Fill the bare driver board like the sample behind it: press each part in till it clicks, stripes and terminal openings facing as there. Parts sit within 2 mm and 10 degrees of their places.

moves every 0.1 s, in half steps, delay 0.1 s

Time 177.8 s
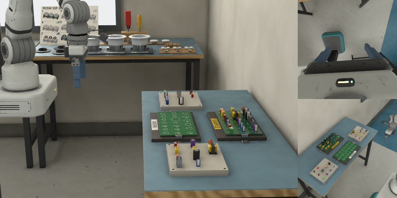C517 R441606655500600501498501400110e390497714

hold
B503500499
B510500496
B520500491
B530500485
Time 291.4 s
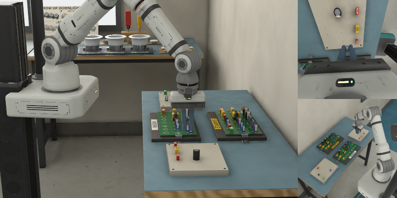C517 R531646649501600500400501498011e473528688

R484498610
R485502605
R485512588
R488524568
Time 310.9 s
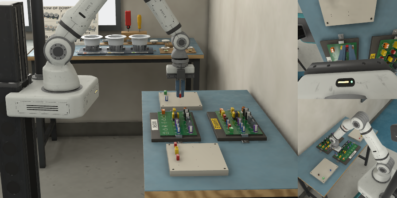C517 R530646740500600501600500502008e473514737

R477524436
R485536459
R494542478
R498540493
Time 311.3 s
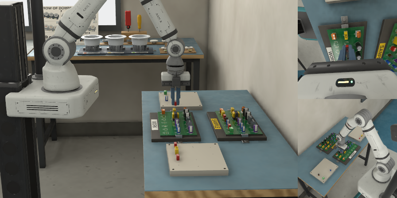C517 R525651726500600501600500502008e474514729

R498532499
R499522502
R500512500
R500506500
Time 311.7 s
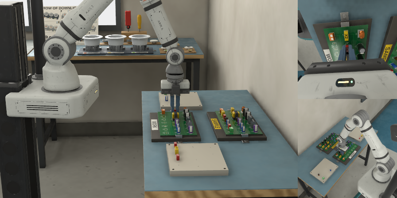C517 R525658725500600501600500501008e478518728

hold
hold
hold
R500502500
R500506500
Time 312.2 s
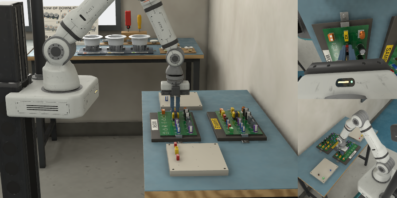C517 R525659725500600501600500501008e479519728

R500510500
R499512502
R499508502
R500504500
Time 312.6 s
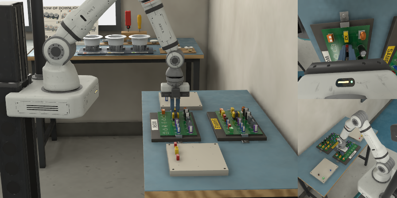C517 R525661725500600501600500501008e480520728

hold
hold
R500510500
R500516500
R500520500
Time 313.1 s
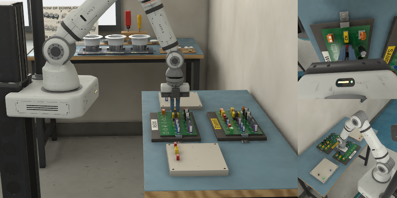C517 R525661725500600501600500501008e481521728

R500522500
R500518500
R500510500
R500504500
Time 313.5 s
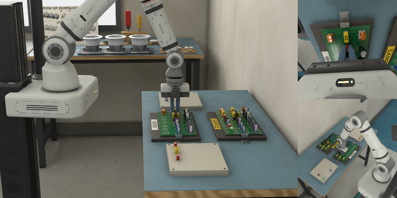C517 R525661725500600501600500501008e480521728

R500496500
hold
hold
R500496500500500500510
R500496500500500500507
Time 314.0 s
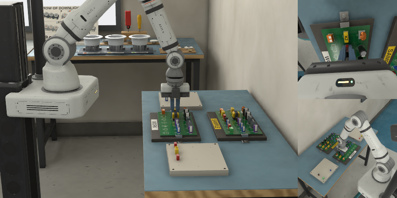C517 R525661725500600501600500501008e480520728

hold
hold
R499496502
R500486500
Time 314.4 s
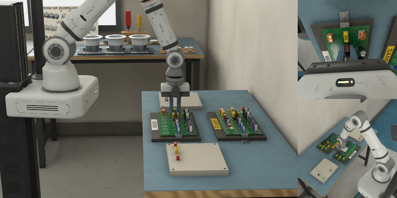C517 R525660725500600501600500501015e480520728

R499472502
R499458504
R499452512
R496458529
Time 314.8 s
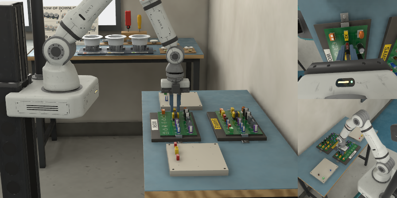C517 R525654726500600501600500501015e475515729

R495472551500500500511
R494486572
R494494590
R491500600
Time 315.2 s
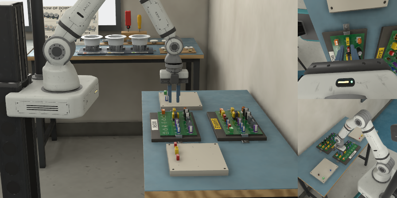C517 R524649736500600501600500501024e472513734

R492500603
R493500604
R492500606
R492500606
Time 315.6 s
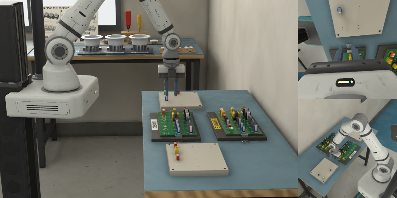C517 R522649757500600500600500501026e471513746

R490500605
R492500603
R492500603
R492500603502500501500
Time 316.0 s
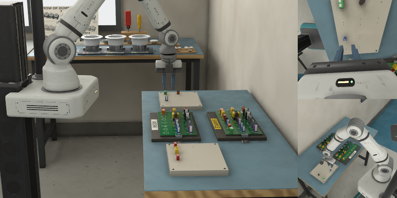C517 R520649782500600500600500501026e469515761

R491502600
R493508587
R494514570
R497518545
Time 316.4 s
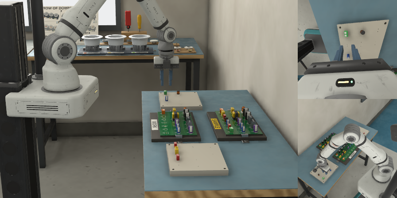C517 R518649800500600500600500502026e469518769

R498516526
R500510510
R500506503
hold
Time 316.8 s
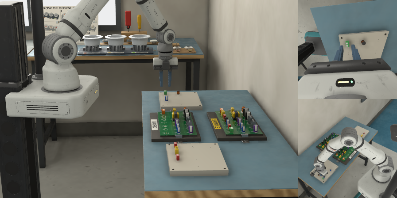C517 R518653806499600501600501501026e470521773

hold
hold
R500512500
R500526500
R500536500
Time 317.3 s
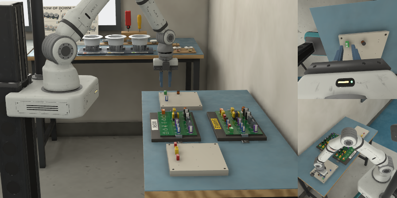C517 R518654806500600501600500501026e470522773

R500536500
R500526500
R498516499
hold
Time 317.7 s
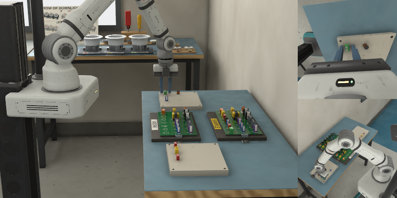C517 R518661806499600501600501501026e474526775

hold
R500500500500500500474
hold
hold
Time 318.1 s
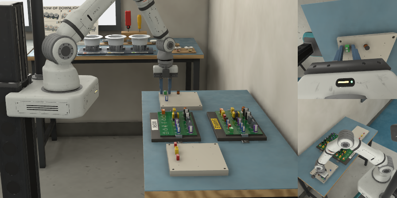C517 R518662806499600501600501501024e474527776

hold
hold
hold
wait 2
R500484500
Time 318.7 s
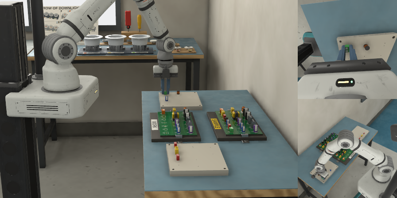C517 R518662806499600501600501501012e474527776

R500468500
R500450497500502500500
R499442492500506500500
R499444474500518500500
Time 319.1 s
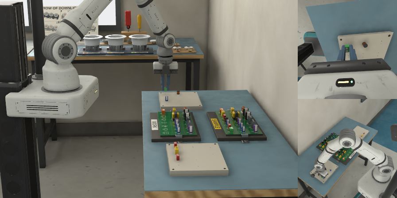C517 R518656806499600501600501501012e471523774

R497454456500532500500
R496474430500548500500
R496490410500562500500
R498500397500572500500
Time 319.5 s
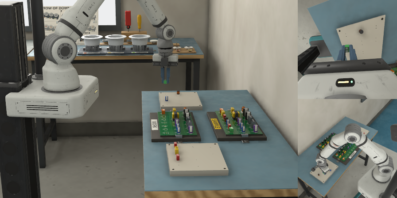C517 R518646797500600501598500479012e467516766

R498500392499576502500
R496500390499578502500
R496498390500578500500
R496500390498576499500
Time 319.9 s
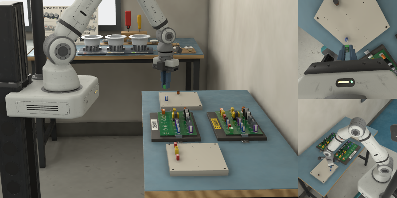C517 R517646775500600501573501431012e467512755

R496500390497576500500
R496500390499578502500
R496500390500578500500
R496500390498578499500
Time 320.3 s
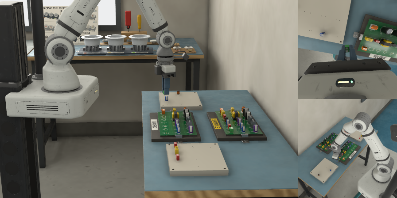C517 R517646752500600501524501403012e466510743

R496500390497578500500
R498498392499576502500
R497500389500576500500
R497500389500578500500
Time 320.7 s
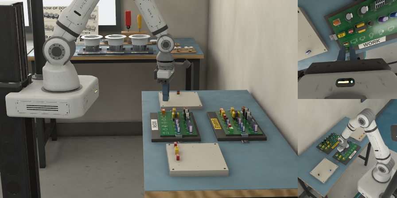C517 R516646726500600501462501408012e466509728

R496500390500578500500
R498500392497578500500
R496500390497576500500
R496498393500574500500
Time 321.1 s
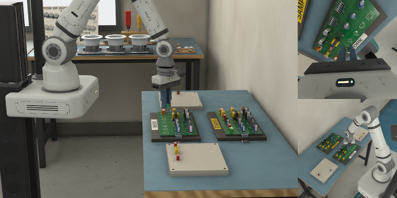C517 R515646706500600501422501438012e466510719

R496500400500572500500
R497512416500562500500
R498524434497546500500
R499538457497528500500
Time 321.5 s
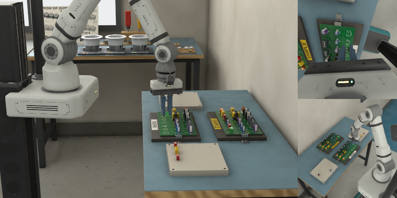C517 R515648683500600501401500488012e466514706

R501542478498516499500
R500540493
R500530497
R500520500
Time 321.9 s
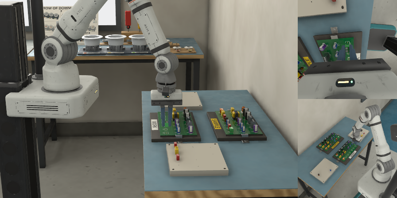C517 R515655679500600500400500499012e470518702

R499512502
R500506503
hold
R500500500
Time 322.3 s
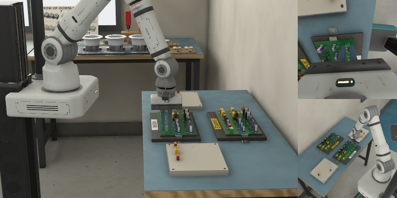C517 R515659679501600500400501498012e472520701

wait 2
R498502499
R498506499
R500510500
R500512500
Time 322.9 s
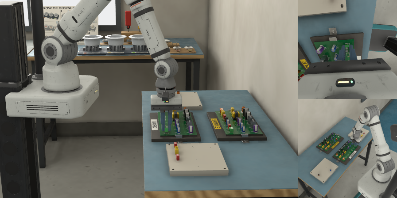C517 R515659679501600500400501498012e472520701

R500510500
hold
hold
R500508500
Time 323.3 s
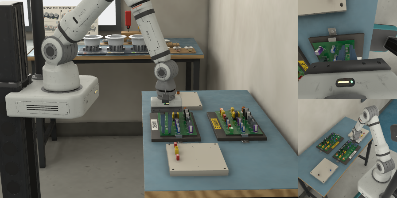C517 R515661679500600500400500498012e473522700

R500514500
R500520500
R500524500
R500518500
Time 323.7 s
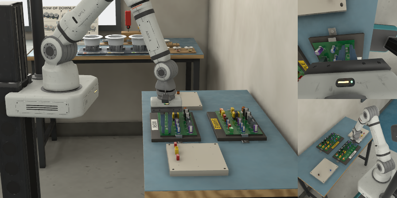C517 R515661679501600500400501498012e474522700

R500512500
R500504500
R500498500
hold
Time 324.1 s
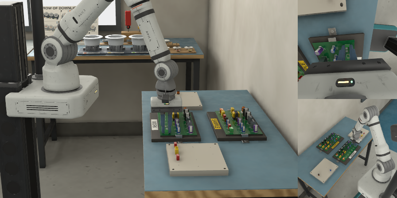C517 R515661679500600500400500498012e473522700

R500496500
hold
hold
R500496500500500500510
R500496500500500500507
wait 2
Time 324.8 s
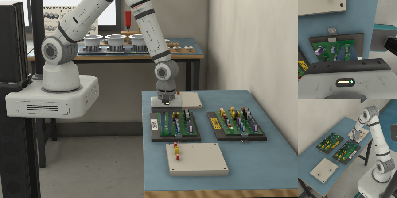C517 R515661679500600500400500498022e473521701

hold
hold
R498494499
R498480499
R500464497
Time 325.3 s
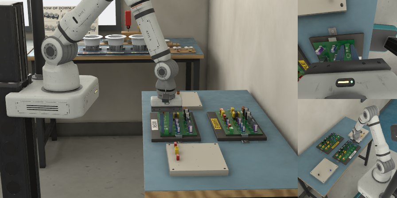C517 R515660679500600500400500498019e473521701

R499452494
R503452480
R504462461
R506478438500500500503
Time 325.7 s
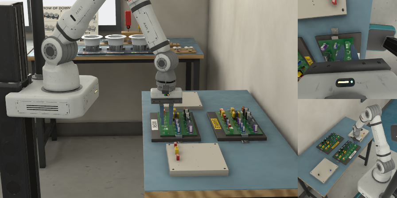C517 R515651677500600500400500498019e468516702

R510492418
R511500404
R511502397
R511500397
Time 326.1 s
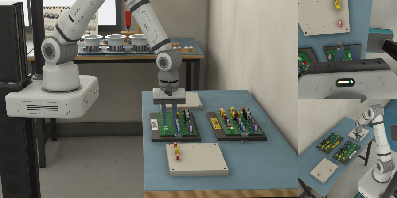C517 R517649658500600500400500498022e467521692

R511498397
R511500397
R513500398
R511504407
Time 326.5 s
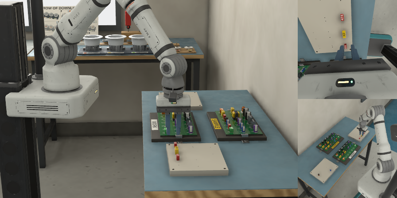C517 R519649639501600500400501498022e467527684

R510512423
R507518443
R503518465
R500514483
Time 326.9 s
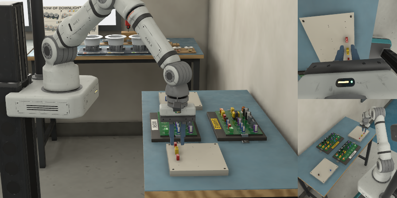C517 R522651623501600500400501498022e469536675

R502506494
hold
hold
R499500502
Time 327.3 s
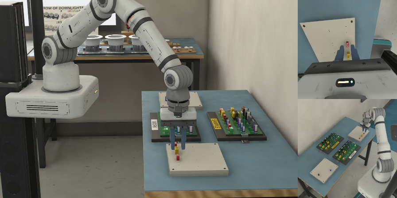C517 R522653620501600500400501498022e469538673

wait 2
R500514500
R500528500
R500538500
R500536500
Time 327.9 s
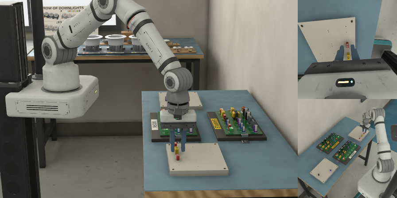C517 R522656620501600500400501498022e470540673

R499528502
R500516500
hold
hold
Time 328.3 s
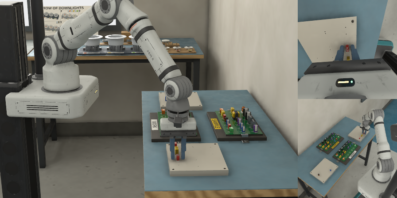C517 R522662620501600500400501498022e471543671

R500500500500500500478
hold
hold
hold
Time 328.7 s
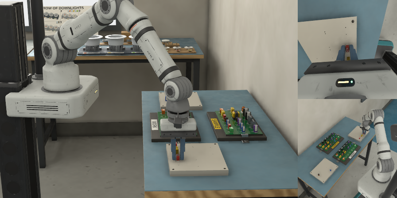C517 R522662620501600500400501498010e472543671

hold
hold
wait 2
R500484500
R499468502
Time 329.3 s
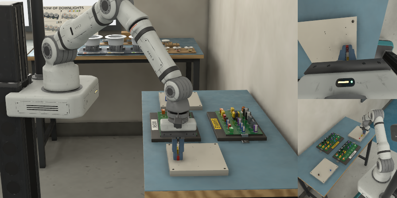C517 R522662620501600500400501498008e472543671

R498450503
R499440509
R498444523
R495454544
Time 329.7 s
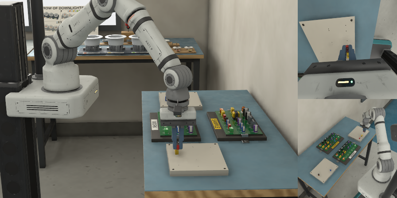C517 R522650623501600500400501498008e469535675

R492474568
R492490586
R490498599
R489498603
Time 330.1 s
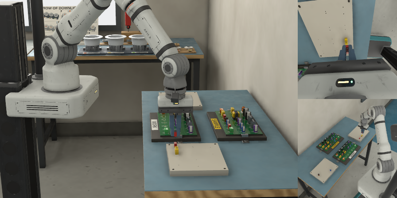C517 R520647639501600500400501498008e467525685

R489498606
R489500606
R488500608
R488500608
